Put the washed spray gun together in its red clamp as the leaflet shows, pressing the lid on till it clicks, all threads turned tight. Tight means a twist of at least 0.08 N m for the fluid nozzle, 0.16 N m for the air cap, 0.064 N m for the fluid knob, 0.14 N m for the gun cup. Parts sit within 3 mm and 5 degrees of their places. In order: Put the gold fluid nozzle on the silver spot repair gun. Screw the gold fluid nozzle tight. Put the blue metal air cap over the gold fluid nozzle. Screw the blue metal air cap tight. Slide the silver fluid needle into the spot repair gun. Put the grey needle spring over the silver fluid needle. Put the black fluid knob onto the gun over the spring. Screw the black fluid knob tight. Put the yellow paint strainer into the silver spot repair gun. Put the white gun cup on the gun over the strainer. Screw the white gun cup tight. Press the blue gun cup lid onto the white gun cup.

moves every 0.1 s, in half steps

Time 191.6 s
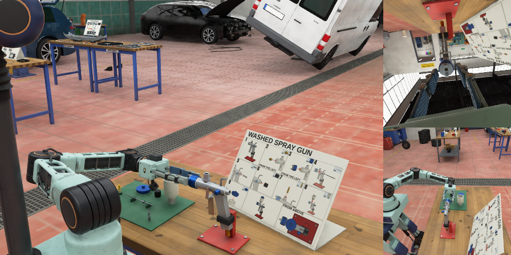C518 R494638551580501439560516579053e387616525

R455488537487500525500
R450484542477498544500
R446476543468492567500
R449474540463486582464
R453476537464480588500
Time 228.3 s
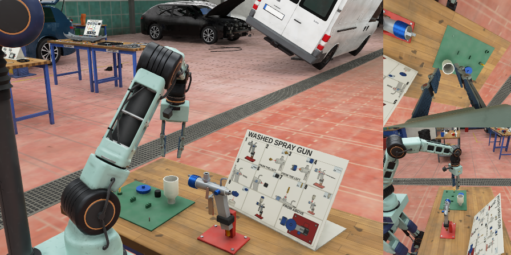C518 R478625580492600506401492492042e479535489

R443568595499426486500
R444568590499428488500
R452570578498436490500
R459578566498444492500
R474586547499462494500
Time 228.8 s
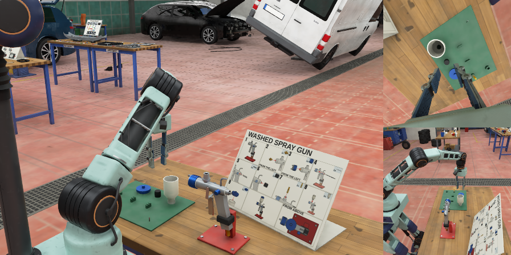C518 R464644602500600500422500437042e478555516

R487588525500478498500
R496582509500490500500
R502570502
R502548498
R502530498
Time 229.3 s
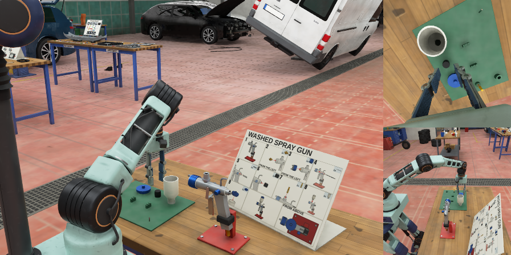C518 R463662604500600500427500432042e477565523

R502514498
hold
hold
hold
R502512500e508510500
R504524499
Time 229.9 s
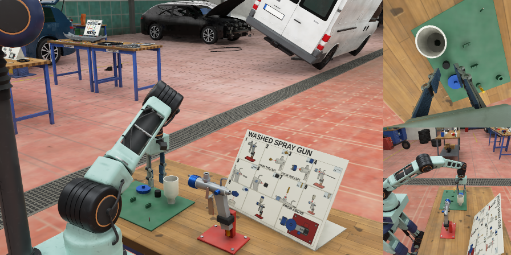C518 R463664604500600500426500432042e478566523

R504536499
R502540500
R500536500
R500524500
R500512500
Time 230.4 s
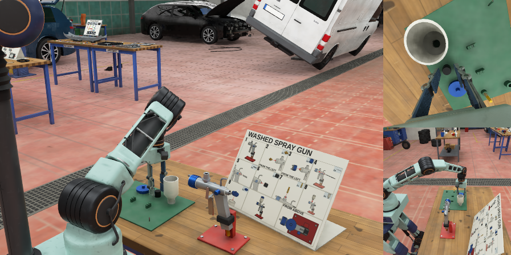C518 R464673604500600500426500432042e479570525

hold
hold
hold
R498498500500500500460
R498498500500500500460
R500500500500500500460
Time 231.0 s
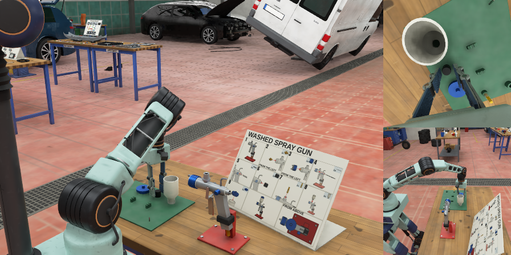C518 R464673604500600500426500432031e479570525

hold
hold
hold
R500498500
R500492500
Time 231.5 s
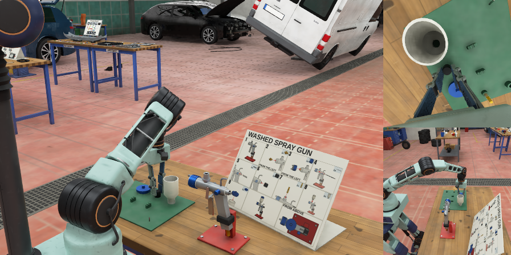C518 R464673604500600500426500432023e479570525

R500478500
R500462500
R500444500
R500428500
R500416502
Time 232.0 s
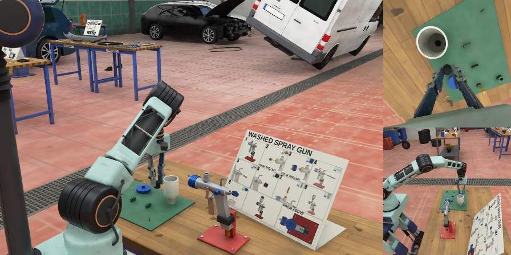C518 R464661604500600500426500432023e478565522

R502410502
R502414498500498500500e498472482
R506420490500496502500
R513428475503492503500
R521434456503484505500
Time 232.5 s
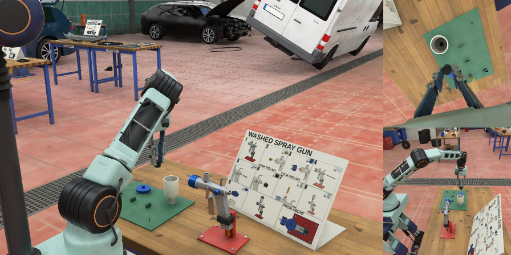C518 R465639602499600502429501430023e478555515

R530436434506476509500
R539440418508470510500
R546442404511466512500
R547440399511464512500e538452375
R547442399513464511500e531462374
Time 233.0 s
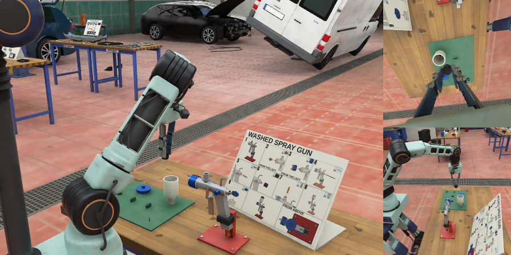C518 R476623579490599510451503413023e488539487

R549444399515464511500e523472372
R554450402518466515500e517480373
R558462409523466520500
R565476416530466524500
R571490423538470531500
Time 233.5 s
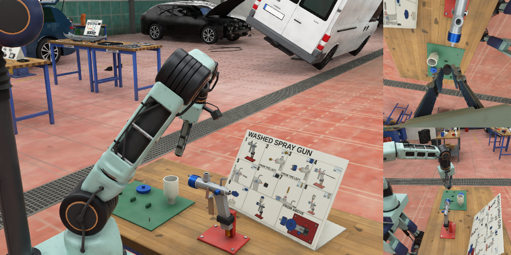C518 R490612554471593524479518404023e496537452

R576498428545472535500
R579506431549474534500
R581510433553476533500
R579510433553478533500
R579512433554482531500
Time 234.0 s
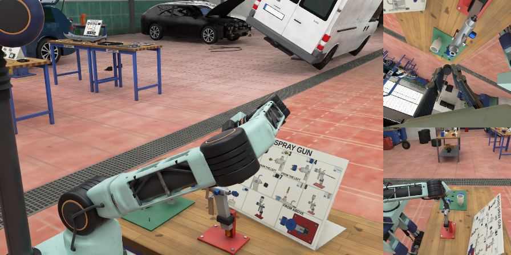C518 R512612535437561549489556418023e517572422

R578514436556484529500
R572524439557486526500
R565542444557490524500
R555560453549492520500
R541572464542496513500
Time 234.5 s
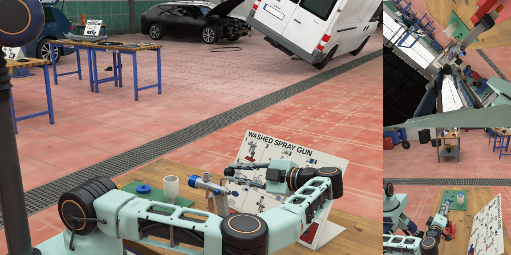C518 R531620519422514561480587454023e522612416

R526574478531498510500
R516564488520498506500
R507548496509498502500
R504530501
R500514500
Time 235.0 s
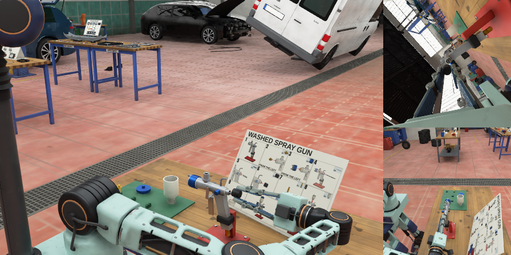C518 R536635515421499561475592470023e522628420

R500506500
hold
hold
hold
R500504510
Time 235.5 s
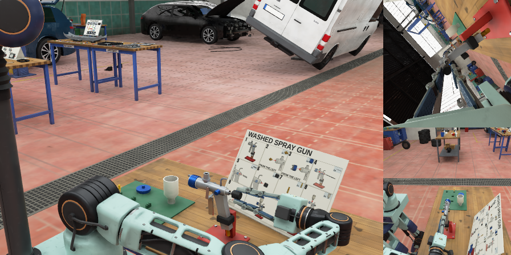C518 R536636516421500561476592469023e522628420

R500508516
R498508519
R497506513
R495504507
hold
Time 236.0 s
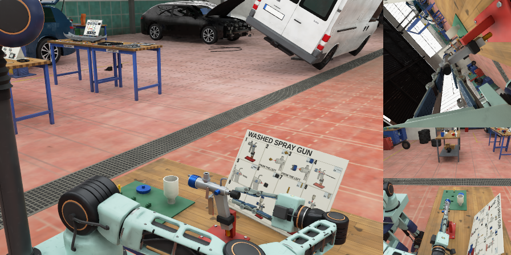C518 R535638519421500561476592469023e523629422

hold
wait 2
R500500502
R497500505
R493500508
R491500506
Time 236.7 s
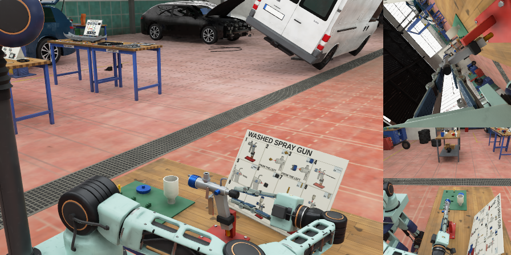C518 R534638520421500561476592469023e523629422

R491500506
R491500506
R492500508
R491500506
R492500508
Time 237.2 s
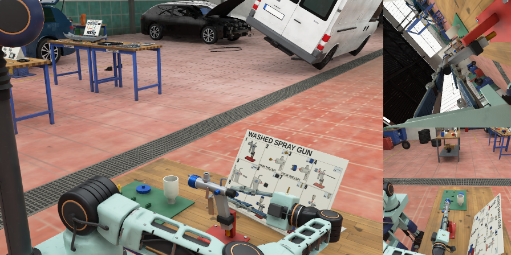C518 R532638522421500561476592469023e522629421

R500500500
hold
hold
hold
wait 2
R500500502467500526500
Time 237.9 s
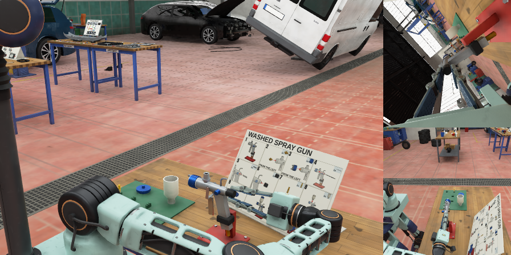C518 R532638522421500561476592469023e522629421

R500500500432500554500
R500500500420500563500
R500500500418500563500
R500500500418500563500
R502500500416498564500
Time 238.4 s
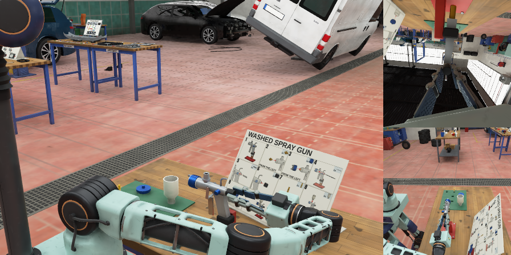C518 R532638522421500561441526424023e525616422

R502500500418498563500
R502500500416500564500
R502500500417498561500e507458521
R502500500418498563500
R502500500418500563500
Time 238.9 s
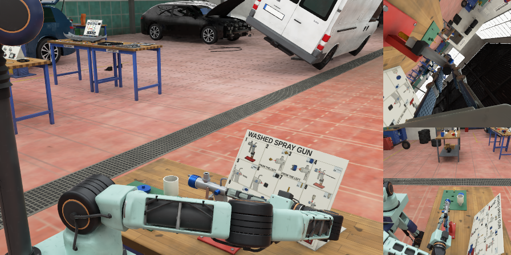C518 R532637522421500561454434440023e527604427

R502500500418500563500
R502500500418498563500
R502500500418498563500
R502500498418500563500
R500500498416500566500
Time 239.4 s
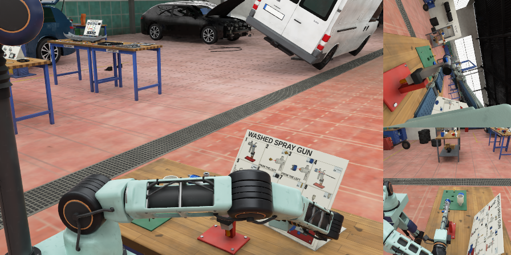C518 R532637522421501561507401510023e527593435

R500500498418500563500
R500500498420500563500
R500500498418500565500e498482527
R500500498416500566500
R500500498418500563500
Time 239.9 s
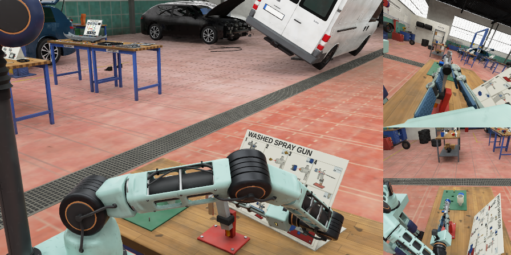C518 R532638522420500561554455571023e527586444

R500500498418500563500
R500500498418500563500
R500500498418500563500
R500500498418500563500
R500498498416500564500e500496508
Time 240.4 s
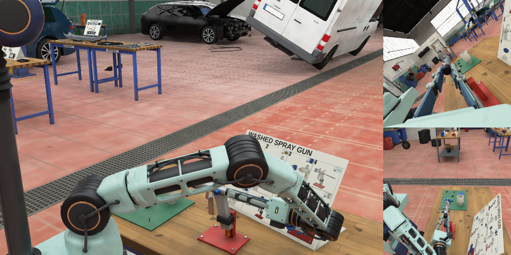C518 R532638522420500561553549569023e526582454

R500500498418500563500
R500500498418502563500e500498500
R500500498418500563500e500498498
R500500498418500563500e499500496
R500500498416500564500
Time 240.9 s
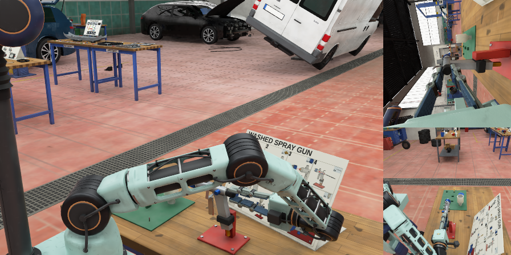C518 R532637522421500561504600506023e526582454

R500500498423500560500
R500500498451500538500
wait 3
R500500500
hold
hold
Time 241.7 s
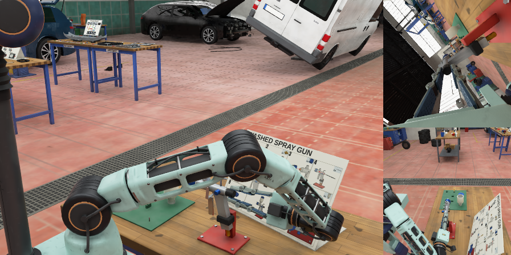C518 R532637522421500561476592470023e526580457

hold
R500500500500500500521
hold
hold
R500500500
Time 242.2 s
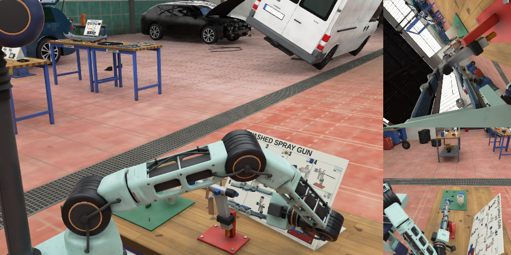C518 R532637522421500561476592470045e526581457

hold
hold
R500500500512500491500
R500500500544500466500
R500500498572500445500
R500500498582500437500
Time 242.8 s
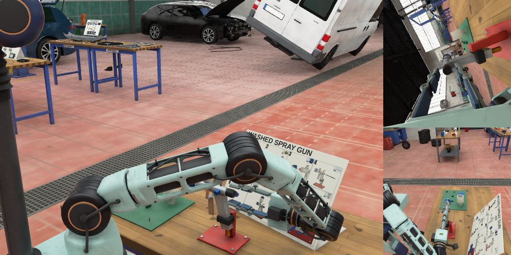C518 R532637522421500561498600499045e526581454

R502500500582500437500
R502500500582500437500e502514463
R500500500582502437500
R500500500582500437500
R500500500582500435500
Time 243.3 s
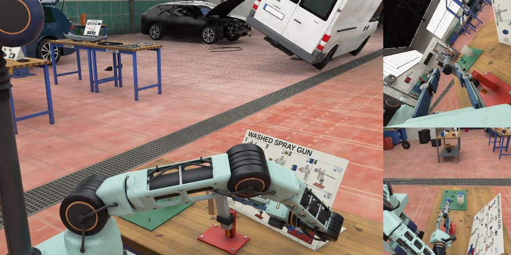C518 R532637522420500561549558565045e527585446

R500500500584500434500
R500500500582500437500e500524465
R500500500582500437500
R502500500582502437500
R500500500582500437500
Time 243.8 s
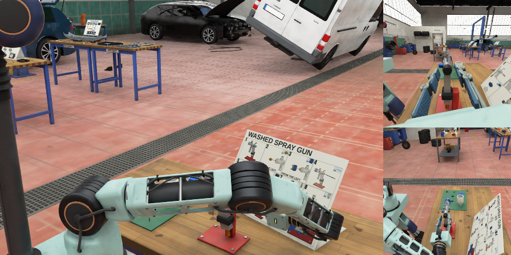C518 R532637522421500561556463574045e527591437

R500500500582500437500e498536466
R500500500584500436500
R502500500582502437500
R500500502582502437500
R500500500582500437500e494540473
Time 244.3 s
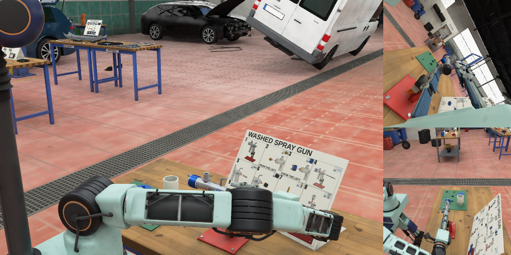C518 R532637522421500561513402517045e527601429

R500500500582500435500
R500500500580500437500
R500500500582500437500
R502500500582502437500e491554479
R500500500582502437500
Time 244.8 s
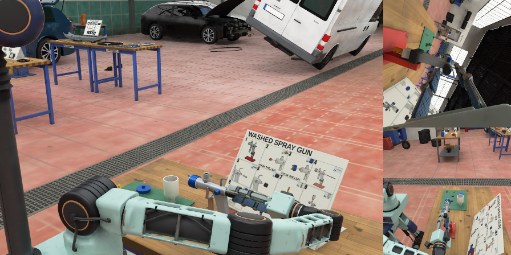C518 R532637522421500561458428445045e525613423

R498500502582500437500
R500500502582500435500e490554494
R500500500582502435500
R500498500582502437500
R500498500584500436500e492534502
